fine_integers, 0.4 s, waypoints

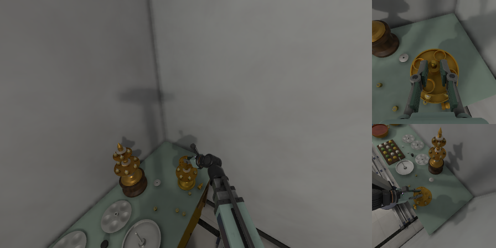R 503 493 264, 22 77 -60, 96 -28 0, 23. Base. Camera 31 217 909, 71 43 -56, 52 -85 0
50294,49331,26415,-19319,-14540,-9637,2273,0,0,0

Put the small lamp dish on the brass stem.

50292,49331,26415,-19299,-14524,-9660,3590,2,0,0
